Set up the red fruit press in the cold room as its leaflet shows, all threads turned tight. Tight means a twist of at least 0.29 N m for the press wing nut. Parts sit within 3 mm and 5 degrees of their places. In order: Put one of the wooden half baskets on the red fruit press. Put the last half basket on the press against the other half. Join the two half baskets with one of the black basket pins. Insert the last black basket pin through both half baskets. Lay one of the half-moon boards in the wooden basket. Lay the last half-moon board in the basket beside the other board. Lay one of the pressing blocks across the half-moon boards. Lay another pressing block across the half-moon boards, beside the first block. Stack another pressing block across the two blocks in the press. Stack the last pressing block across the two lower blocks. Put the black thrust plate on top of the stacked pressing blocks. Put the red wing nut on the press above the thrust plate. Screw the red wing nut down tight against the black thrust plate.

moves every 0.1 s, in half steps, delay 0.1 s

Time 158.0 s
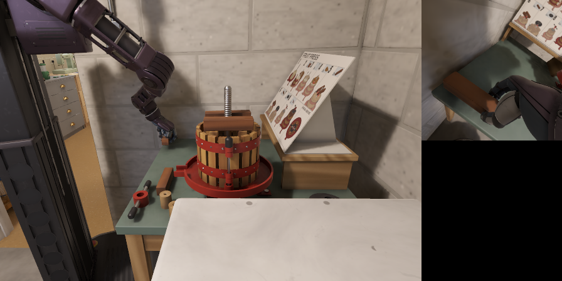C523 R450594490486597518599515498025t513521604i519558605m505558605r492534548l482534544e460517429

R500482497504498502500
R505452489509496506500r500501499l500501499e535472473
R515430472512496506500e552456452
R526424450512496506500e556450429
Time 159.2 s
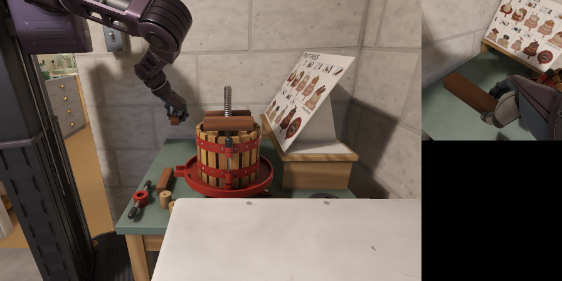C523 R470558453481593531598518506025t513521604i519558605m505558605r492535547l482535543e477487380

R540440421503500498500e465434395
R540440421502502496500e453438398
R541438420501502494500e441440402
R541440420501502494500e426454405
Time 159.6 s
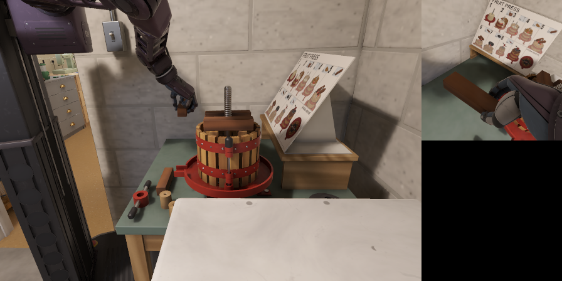C523 R479545436484593533599515506025t513521604i519558605m505558605r492535547l482535543e467473358

R543440419e414466409
R543440419499502496500
R541438420498502494500
R541438420497502492500
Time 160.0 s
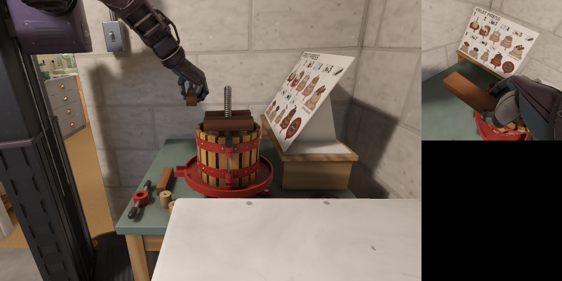C523 R489530416488594533599511504025t512521604i519558605m505558605r492535547l482535543e449467341

R541442420497504492500
R543444419495504493500
R541468422492504499500
R536510433486504505500
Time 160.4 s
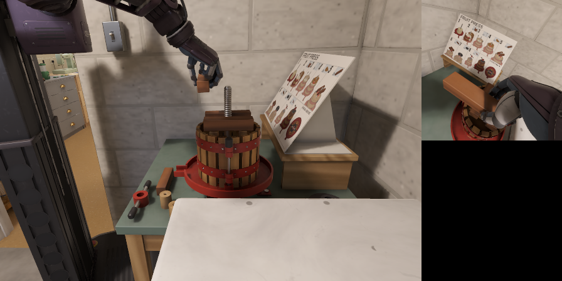C523 R497522400492595531600508501025t512521604i519558605m505558605r492535547l482535543e435468334

R530542452484504509500
R517558479487502509500
R507550495492502506500
R501524502
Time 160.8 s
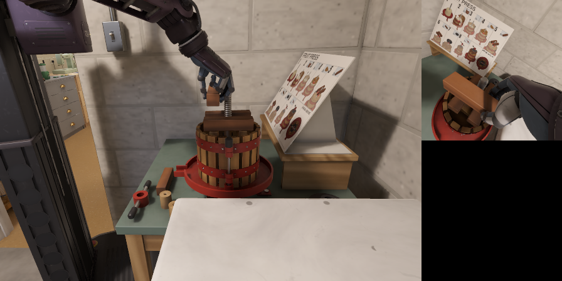C523 R502532393487597522599514498025t512521604i519558605m505558605r492535547l482535543e439468336

R497506502497500500500
hold
hold
hold
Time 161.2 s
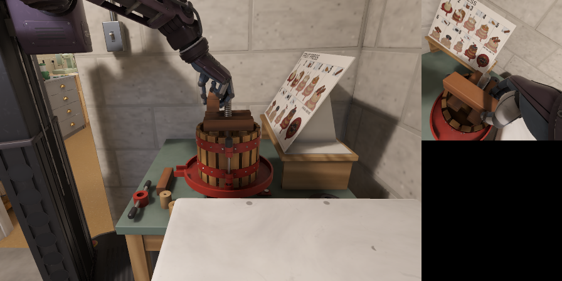C523 R501533393487597522599514498025t512521604i519558605m505558605r492535547l482535543e439468336

R505512504
R509526506
R506530505497500500500
R502524503
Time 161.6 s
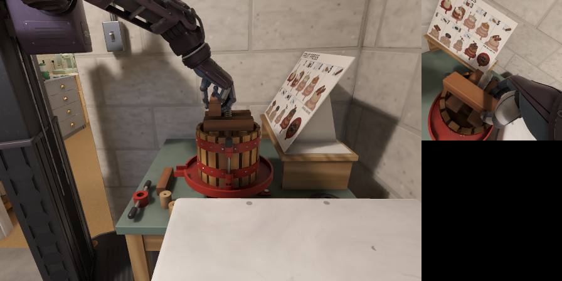C523 R502537393487597521599514498025t512521604i519558605m505558605r492535547l482535543e442468338

R498512501
Rt501526491r500501500
R497500502
hold
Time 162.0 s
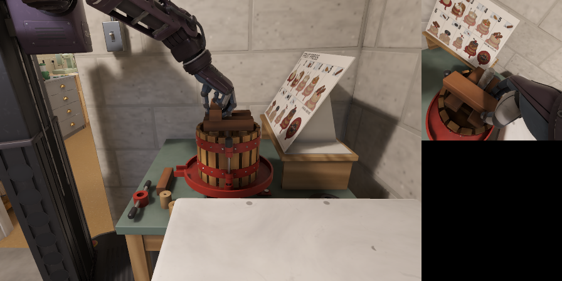C523 R502539393487597521599513498025t512521604i519558605m505558605r492536547l482535543e442468338

hold
Rt501514497i500493499m500493498
Rt501500500i500501500m500499500
Rt501498500i500503500m500502500
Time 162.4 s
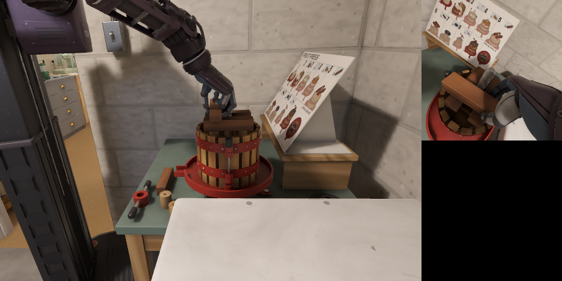C523 R502539393487597521599513498027t511519605i520559605m505559606r492536547l482535543e442468338

Rt500497500i500505500m500504500
Rt500496500i500505500m500505500
Ri500502500
Rm500501500r500500501l500500501
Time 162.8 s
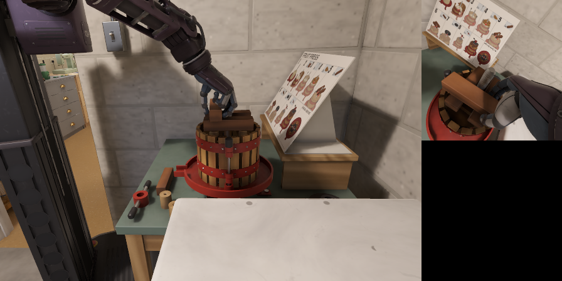C523 R502539393487597521599513498035t511516605i520563605m505563606r492536547l482535543e442468338

Rt501499500r500497503l501498504
Rt501500500r500499503l500499503
Rr500498505l501498505
Rl500500503
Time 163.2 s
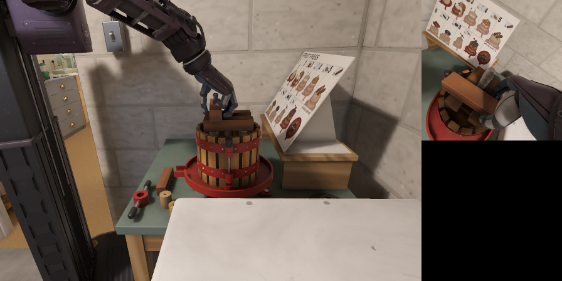C523 R502539393487597521599513498035t512515605i520563605m505563606r492534552l482533547e442468338

Rr500499504
Rr500500502l500500501
Rt500505500i500495500m501494500r500500502l500499502
hold
Rt500505500i500495500m500494500
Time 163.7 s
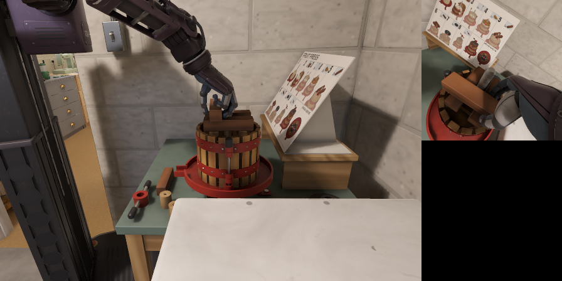C523 R502539393487597521599513498029t512518605i520560605m506560606r492534555l482533550e443468338

Rt501500500i500495500m500499500
Rt500502500i500499500m500498499
Rt501512498i500496499m500494498r500500499l501500499
Rt502523493i499492497m499489496r500500498l501500498
Rt503529490i499488496m499487495
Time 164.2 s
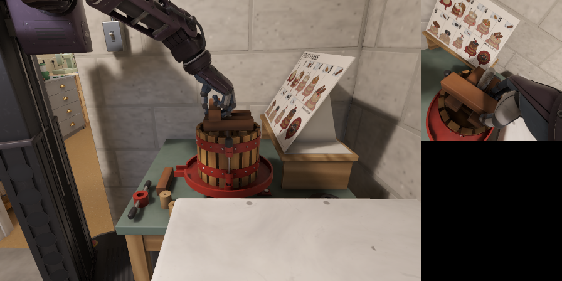C523 R502539393487597521599513498027t512519605i520558605m506558605r492534555l482533550e442468338

Rt503527490r500500497l501500498
R501500502i498486496m500485494l501500498
Rt502526491r500500498
Rr500500498l500500498
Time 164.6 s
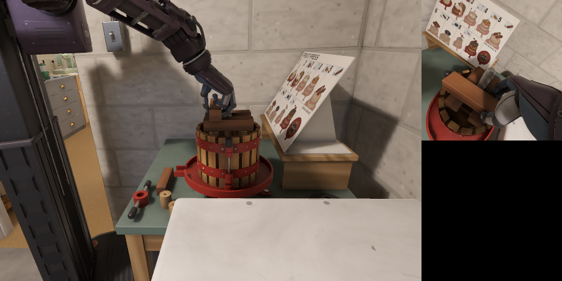C523 R503539393487597521599513498025t513520604i520558605m506558605r492533552l483533547e443468338

hold
Rr500500498l500500498
hold
Rr500501498l500501498
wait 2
R500498503500502500500
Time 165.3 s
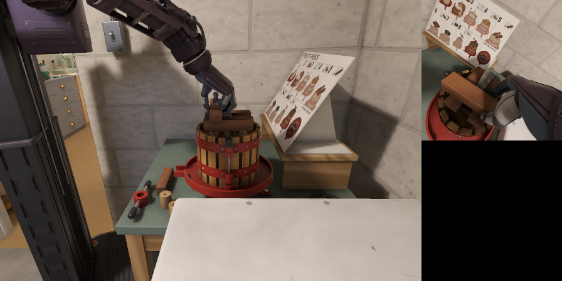C523 R503539393487597521599513498025t512520604i519557605m506557605r492534548l482534544e443468338

R500496503500504500500i499487496r499501499l500501499
R500498503500504500500
R501500502500504500500
hold
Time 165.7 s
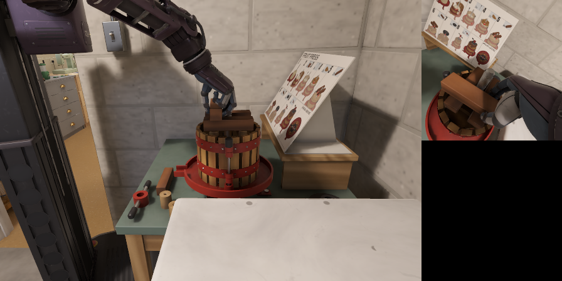C523 R503539394488597521599513496025t512520604i520557605m506558605r491535548l482535543e443468338

R500500503
hold
Rr500501499
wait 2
Rt501514497i499493499m499492498
Rt500501500i500499500m500499500r500499500
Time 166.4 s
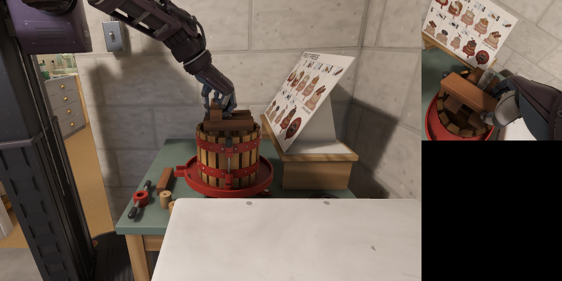C523 R503539394488597521599513495025t512520604i520557605m506558605r491536547l482535543e443468338

Rt500498500i500502500m500502500
Rt500496500i500504500m500504500
Rt500495500i500506500m500506500r500500501l500500501
Rt500497500r500499505l500499503
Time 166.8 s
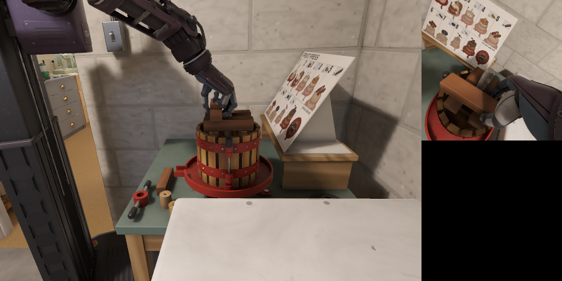C523 R503539394488597521599513495031t512517605i520560605m506560606r492535547l482535543e443468338

Rt500499500i500502500m499502500r500499504l501498504
Rl500499505
Rr500501503l500500503
Rt501501500r500501503l500500503
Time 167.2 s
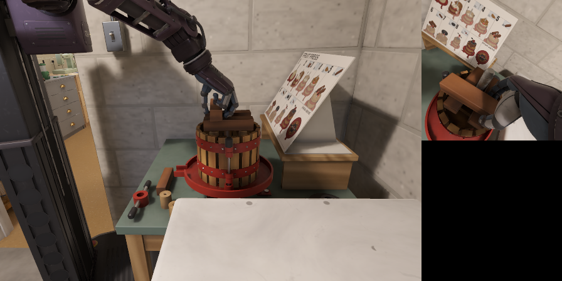C523 R503539394488597521599513495036t512515605i520563605m505564606r492534552l482533548e443468338

hold
Rr500500502
hold
R498488501
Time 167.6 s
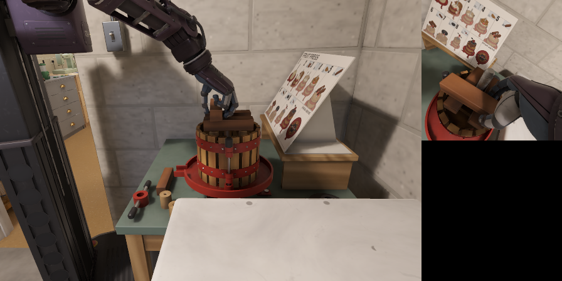C523 R503539394488597521599513495036t513515605i520563605m505564606r492534555l482533550e443468338

R498470501r500499501
R500466503
hold
hold
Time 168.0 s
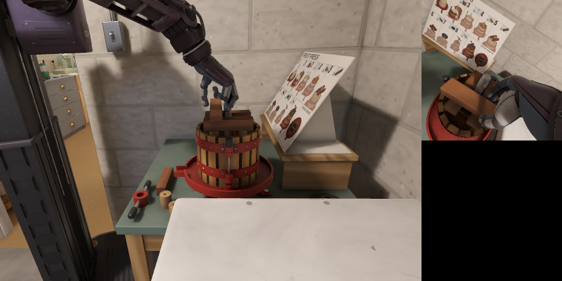C523 R503534394488597521599513495036t513515605i520563605m505564606r492534555l482533550e442468337

R498500501
hold
R498478501502500499500t500497500i500504500m500503500
R500438503504500495500
R497406507507500493500
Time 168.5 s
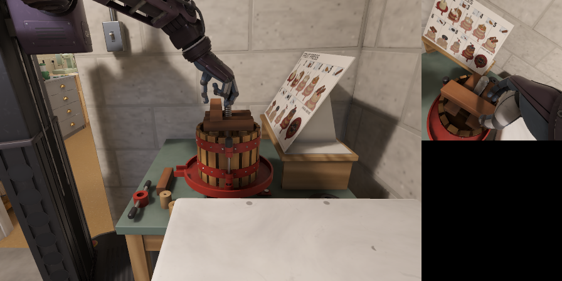C523 R503528394490597522599512495039t513514605i520566605m505566606r492534555l482533550e439467336

R496396508510498490500
R496394515510496490500
R497394524510496490500
R498416546511496492500
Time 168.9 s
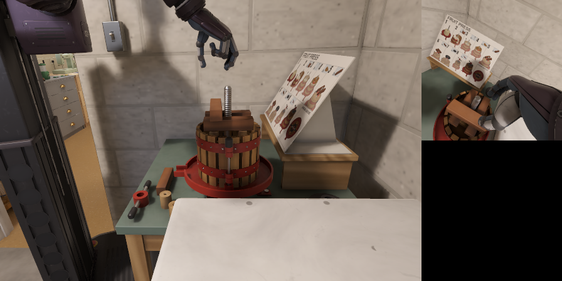C523 R502505396496595529600505498042t513513605i520567605m505567606r492534555l482533550e435466334

R496452574511496492500
R495498587509496496500
R495542587507496500500
R489572578504496502500
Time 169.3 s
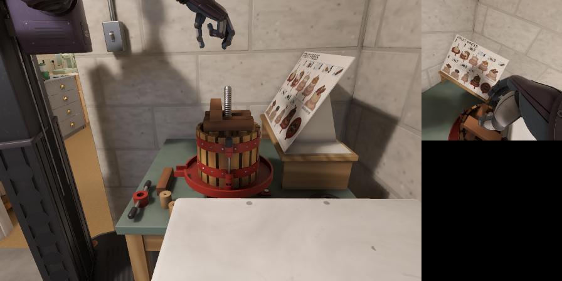C523 R501505415498593536600502501042t513512605i520567605m505567606r492534555l482533550e444464339

R481584570501496502500
R471588559501496502500
R461588549501496502500
R450592537500496503500e538508530
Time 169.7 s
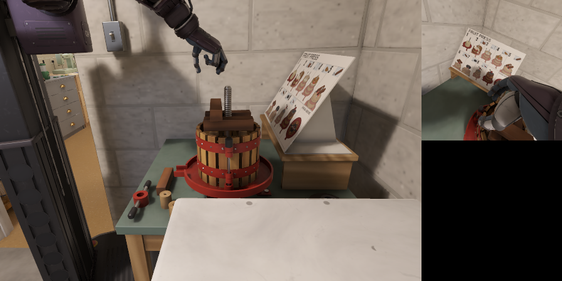C523 R495524427495593536600504504042t513512605i520567605m505567606r492534555l482533550e454467345

R445588526e529512524
R440586515498498501500e520528518
R431586507
R430582501498498501500
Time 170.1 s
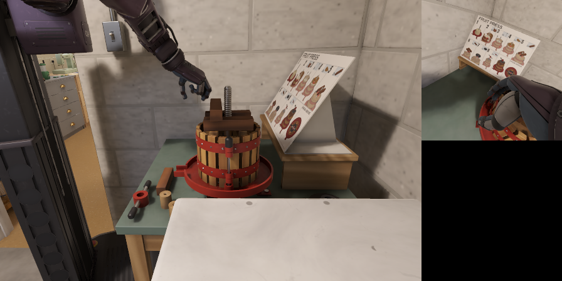C523 R483541429494593536600505505042t513512605i520567605m505567606r492534555l482533550e459473350

R428582494
R431582492497500500500
R438584492494502499500
R452588494492504499500
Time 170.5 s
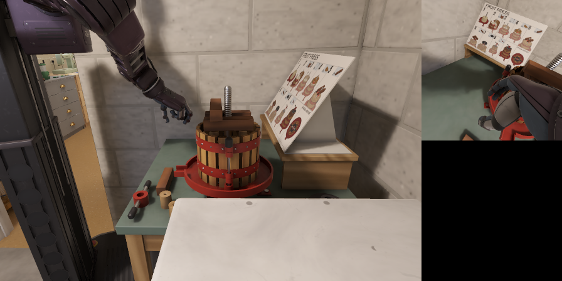C523 R469559427494594534600505505042t513512605i520567605m505567606r492534555l482533550e459486353

R461592496489504498500
R472592498488506496500e491574533
R477592499487508495500e485576535
R486588500485508496500
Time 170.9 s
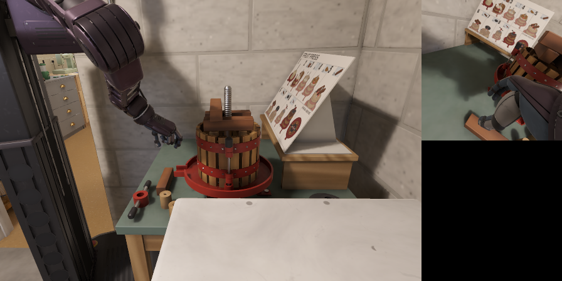C523 R462579426497597526600503500042t513512605i520567605m505567606r492534555l482533550e457501360

R491584501485508496500
R495562503488508496500
R497528502
hold
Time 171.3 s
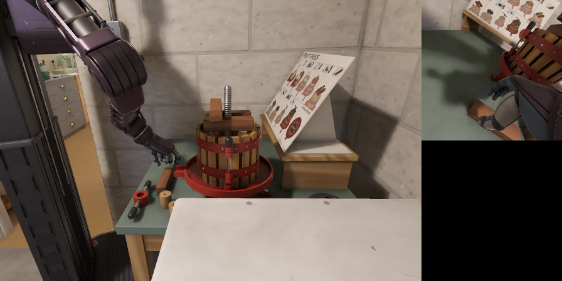C523 R461592426500598518600500495042t513512605i520567605m505567606r492534555l482533550e456511367

hold
hold
hold
R501518502
R500536500
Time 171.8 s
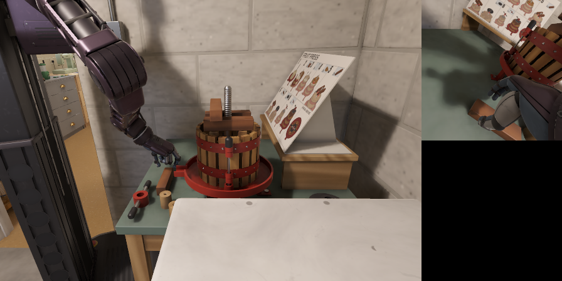C523 R461593426500598518600500495042t513512605i520567605m505567606r492534555l482533550e456511367

R500542500
R500536500499500498500
R500520500
hold
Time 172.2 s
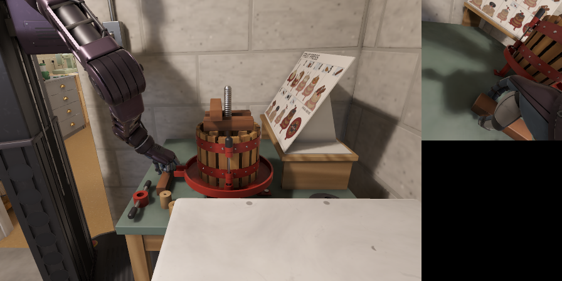C523 R461600426501598517600500495042t513512605i520567605m505567606r492534555l482533550e454515370

hold
hold
R500500503t500506500i500495500m500494500
hold
Rt500506500i500495500m500494500
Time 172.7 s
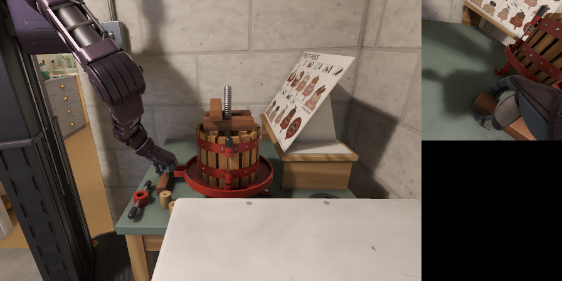C523 R461601426501598517600500495034t513516605i520564605m505563606r492534555l482533550e454515370

Rt500505500i500495500m500494500
Rt500505500i500495500m500494500
R500500500i500495500m500496500
Rt500499500i500494500m500499499
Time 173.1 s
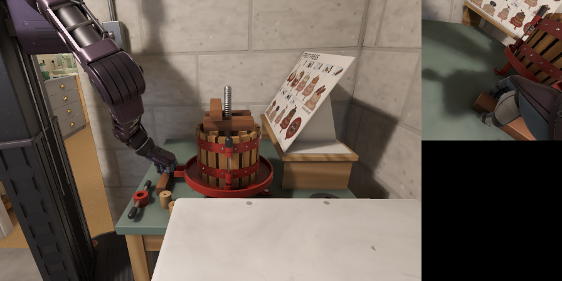C523 R461601426501598517600500495027t513519605i520559606m505558606r492534555l482533550e454515370

Rt500511497i499496499m500494497r500500499
Rt502522494i498492498m499489496r500500498l500500498
Rt503530489i498489496m499486495r500500497l501500498
R500492503i498488496
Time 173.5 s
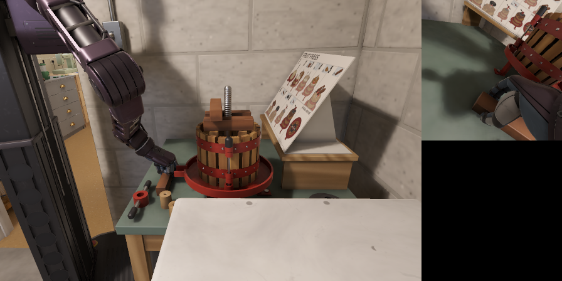C523 R462601426501598517600500495025t513520605i520558605m505557605r492534554l482533548e454515370

R500480503i499487496m500485494r500500498l501501498
R498472501t502527490r500500498l500500498
R498472501i499486496r500500498
R498478501r500500498l500500498
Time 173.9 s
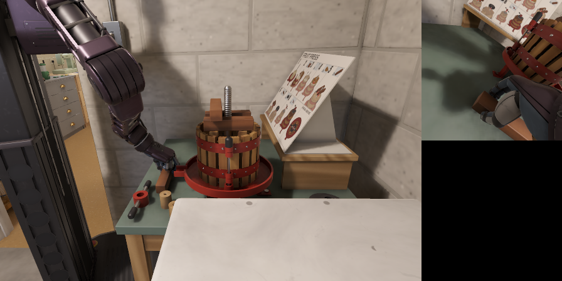C523 R461595426501598517600500495024t513521604i520558605m506558606r492533551l482533546e454513368

R501488502
Rr500500498l500501498
hold
hold
Rr500501499l500501499
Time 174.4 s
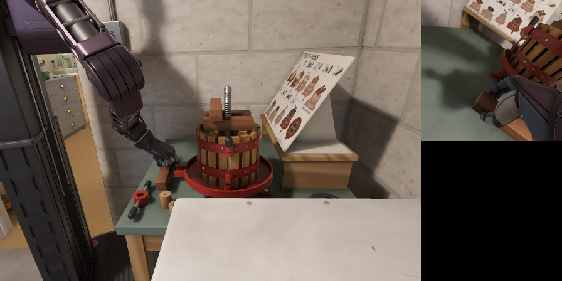C523 R462594426501598518600500495024t513521604i520558605m506558606r492534549l482534544e454512367

R498492501
R501460502506496501500
R504422502510494503500e510450461
R507400507512492504500r499501499e513436456
R512398514512492504500e511436460
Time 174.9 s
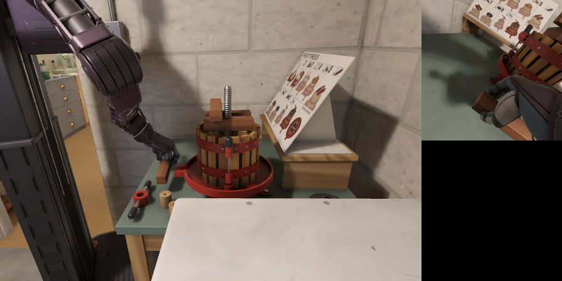C523 R462583426499598522600501498024t513521604i520558605m506558606r492534548l482535543e456504361

R519398521512492504500e511438468
R527398528510492503500
R535406536508494501500
R547412546508496501500
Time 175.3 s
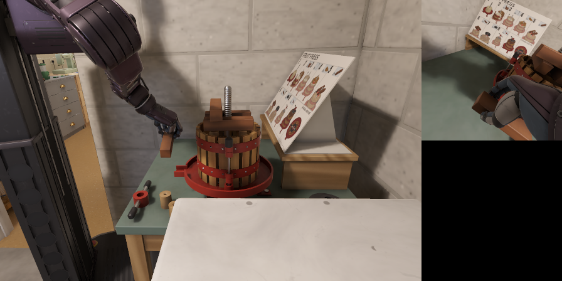C523 R467561431496595530600503504024t513521604i520558605m506558606r491535547l482535543e459492356

R555424554506496501500
R561434562e546466538
R568442565e550468550
R572446562499500498500e544468549
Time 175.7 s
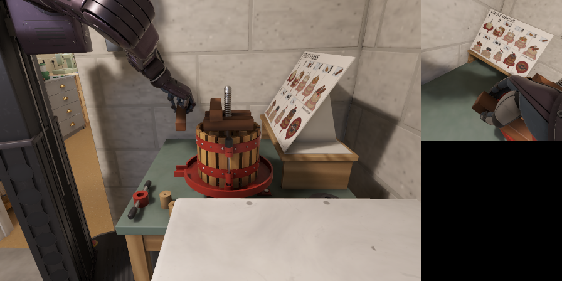C523 R479546443494594533600504507024t513521604i520558605m506558606r491535547l482535543e468485363

R576444549499500496500e534464538
R577438534498502494500e525460529
R576432508498502494500e512452506
R572428484498502494500
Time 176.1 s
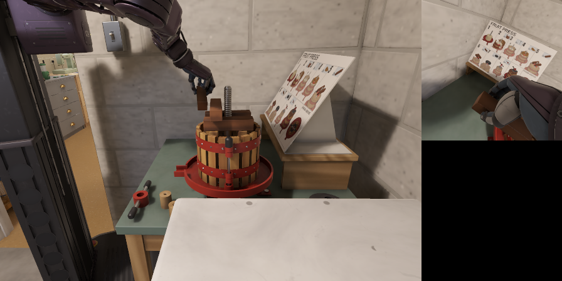C523 R498531451497595532600501506024t513521604i520558605m506558606r491535547l482535543e474476369

R562432456497502492500
R554436438497502492500
R544440423497504492500
R535446414497504492500
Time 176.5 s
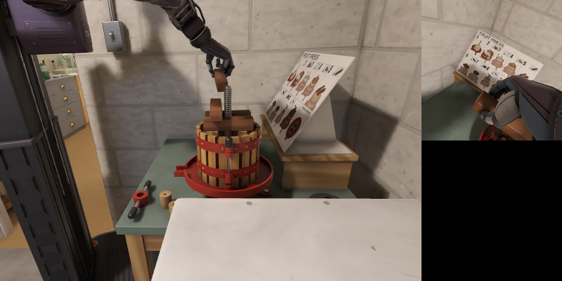C523 R510518439502595530600496504024t513521604i520558605m506558606r491535547l482535543e468468359

R530456411495502493500
R526470408494504495500
R524498412490506497500
R522530426487506502500t504527490r500501499e473500475
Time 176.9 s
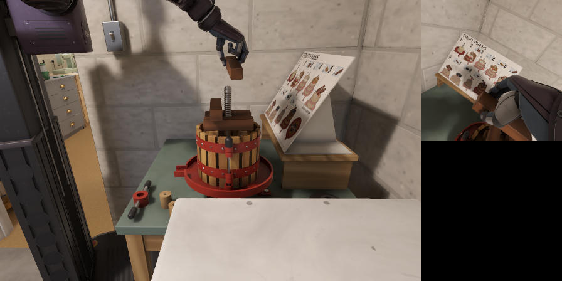C523 R516512421507596527600493502024t513521604i520558605m506558606r491535547l482535543e457466348

R516562450483508507500e499504498
R511578470481508508500
R505576489486506508500
R500566497489506505500
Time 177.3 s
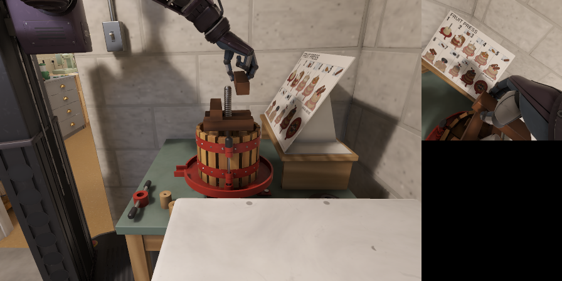C523 R520525411503599516600497498024t514521605i520558605m506557606r491536547l482535543e459468349

R498538501
R498512501
hold
hold
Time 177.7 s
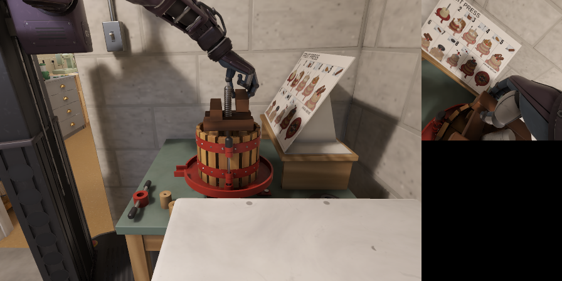C523 R520532410502599512600499495024t514521605i520558605m506557606r491536547l482535543e460470351

R497498502498500501500t501527490
hold
hold
R495512503498498501500
